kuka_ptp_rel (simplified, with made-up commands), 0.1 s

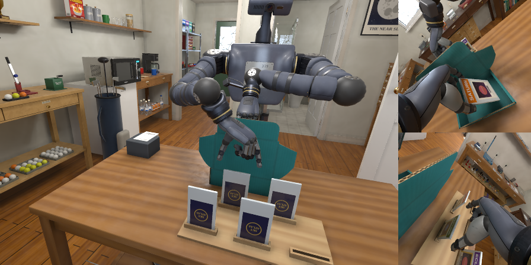R joints 67 13 -54 62 83 -80 -50, 613 -9 183, 0 0 -100, 2 100 0, 70, tips 15 -11 123, 15 104 124, 6 44 75, -10 40 66, -22 39 60. L joints 80 15 -90 124 45 -103 102, 410 -29 196, 0 0 -100, -100 3 0, 52, tips 15 -1 125, 15 -90 126, 6 -45 63, -10 -42 56, -22 -41 51. Torso joints 690. Base. Camera 1193 31 477, -90 -26 -35, -28 96 3

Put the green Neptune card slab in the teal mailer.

R: PTP_REL {A1 -0.59, A2 0.10, A3 -0.04, A4 -0.07, A5 -0.19, A6 0.39, A7 -0.44}
R: GRIP(70.4)
L: PTP_REL {A1 -0.71, A2 0.00, A3 -0.84, A4 -0.59, A5 -1.14, A6 0.74, A7 -0.06}
L: GRIP(36.4)
